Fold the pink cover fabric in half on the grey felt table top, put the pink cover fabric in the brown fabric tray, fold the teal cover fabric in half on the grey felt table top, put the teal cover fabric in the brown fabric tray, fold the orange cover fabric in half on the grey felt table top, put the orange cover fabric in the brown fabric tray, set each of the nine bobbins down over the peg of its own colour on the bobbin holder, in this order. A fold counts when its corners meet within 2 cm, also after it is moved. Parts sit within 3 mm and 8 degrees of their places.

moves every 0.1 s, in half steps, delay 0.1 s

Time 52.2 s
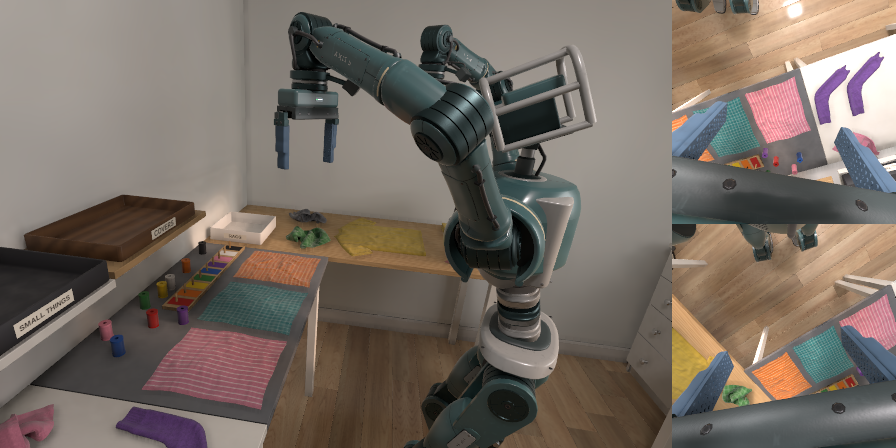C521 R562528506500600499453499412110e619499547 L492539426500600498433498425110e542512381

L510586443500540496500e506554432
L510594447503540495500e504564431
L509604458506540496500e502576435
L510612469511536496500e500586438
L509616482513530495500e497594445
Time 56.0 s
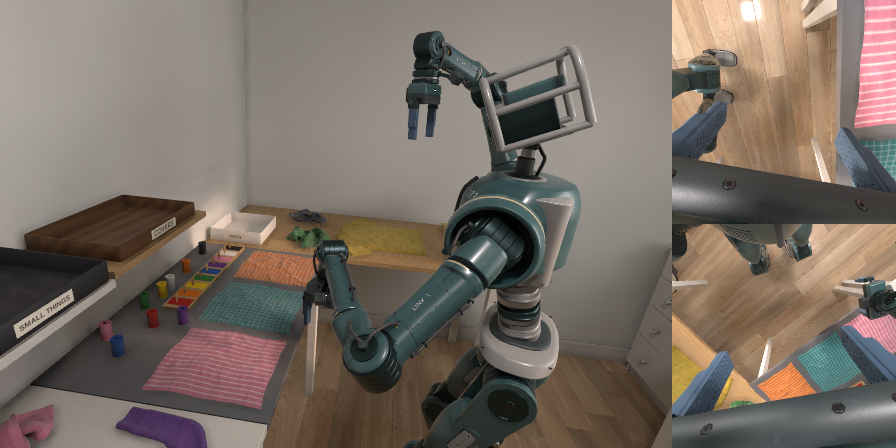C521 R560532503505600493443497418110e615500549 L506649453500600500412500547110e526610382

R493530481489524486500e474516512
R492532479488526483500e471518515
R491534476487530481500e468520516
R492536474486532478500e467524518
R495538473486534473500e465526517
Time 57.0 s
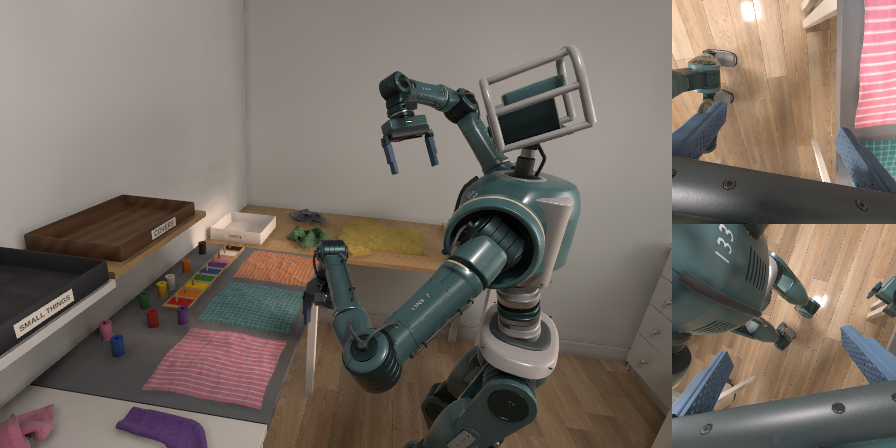C521 R557551490532586460409518464110e598513557 L506649453500600500412500547110e526610382

R505532462493544450500e462548520
R503532461495544445500e460554519
R502532459499544437500e457560515
R499532460502544430500e456566513
R493536459507542424500e453574506
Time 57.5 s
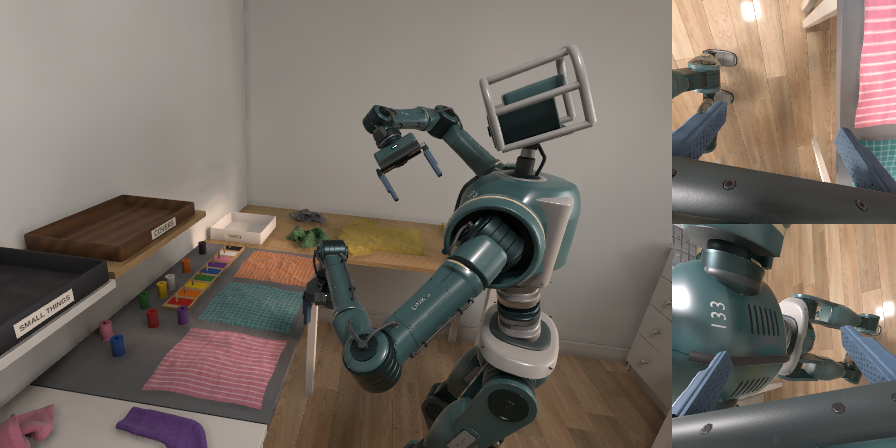C521 R558560479550562439421561499110e587527562 L506649453500600500412500547110e526610382

R487542458511536417500e448582498
R483548457513532411500e447592490
R480552453516528406500e451602486
R482552449514522405500e458606480
R481546442506520412500e469610481
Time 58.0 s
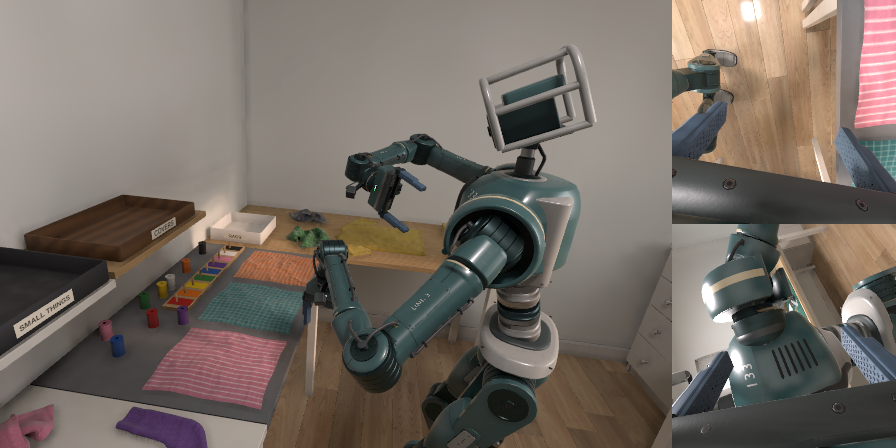C521 R554572467562523425493597524110e573551560 L506649453500600500412500547110e526610382

R476528433485526433500e485614489
R465504433463542467500
R454486443454556494500
R447478462459564512500e525584516
R442482477468568516500e532576517
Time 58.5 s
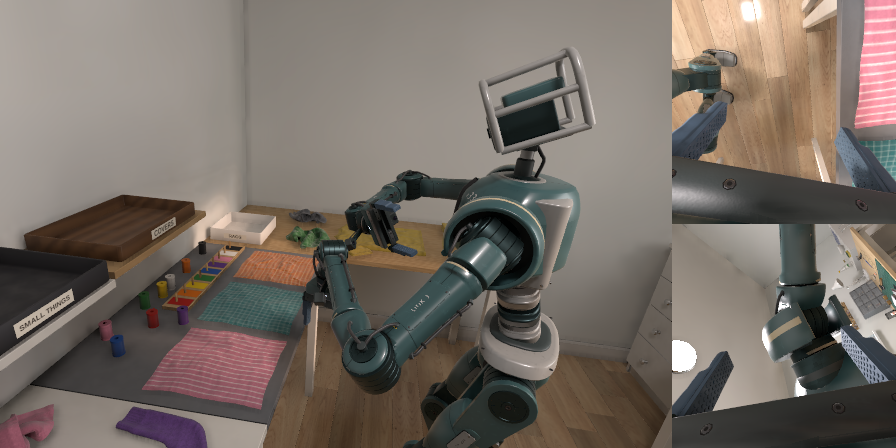C521 R546578450538477410545589497110e570580558 L506649453500600500412500547110e526611382

R440490491479570517500e535574514
R439502502489570515500e540576514
R440510514498568510500e541570511
R444518520507562503500e541564506
R449520524516554499500e538550505
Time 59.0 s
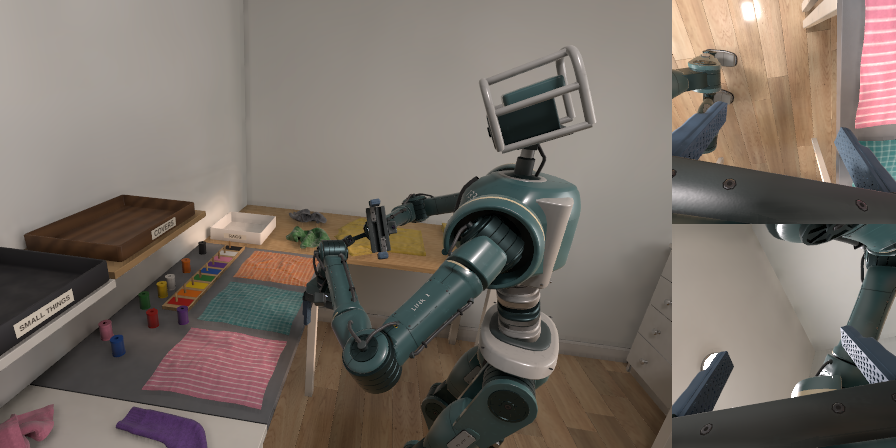C521 R531577448484464408518590461110e579600562 L506649453500600500412500547110e526611382

R454514527521544492500
R456502528522536486500
R460492528520530481500e502504501
R465490528521526475500e495498497
R469504527519522469500
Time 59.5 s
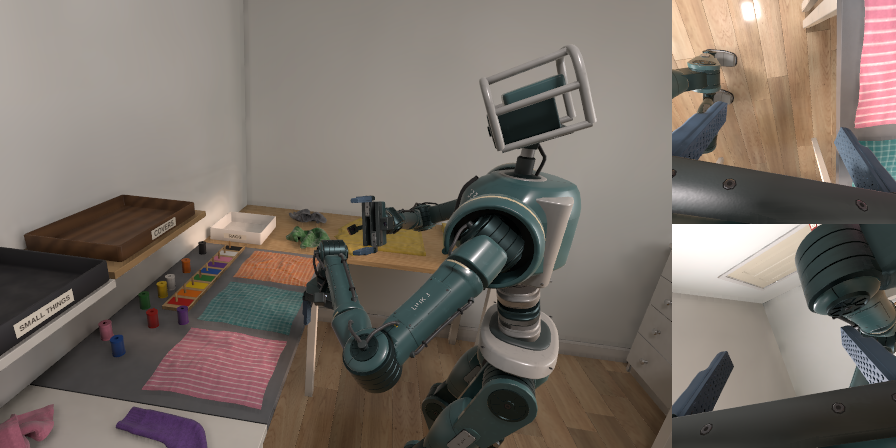C521 R518579455447483417512596473110e585607563 L506649453500600500412500547110e526610382

R467528528520522463500e491490496
R463560531520524454500e491498491
R463586536517526446500e493504488
R468606540517528441500e493506488
R478616543516528439500e495508487
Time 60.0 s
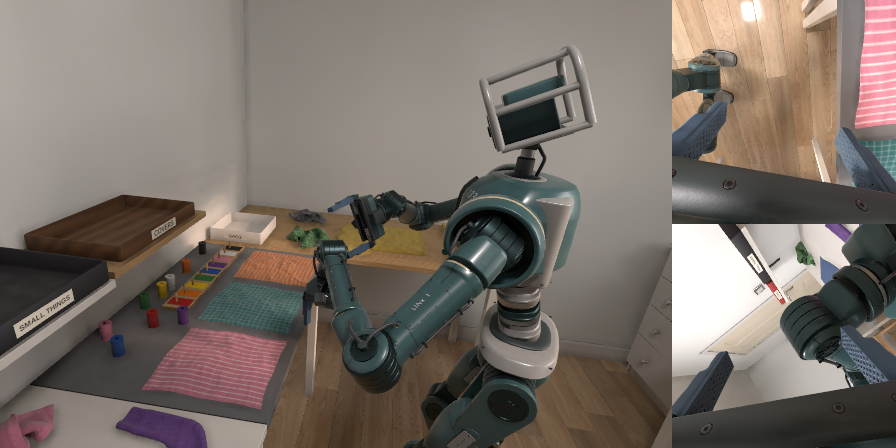C521 R510590464432522430544588484110e583606561 L506649453500600500412500547110e526610382

R488620543517528437500e494510484
R500614547518528440500e494508484
R511604547518528444500e496508485
R521594545518526449500e496508485
R528584544518524453500e495508487
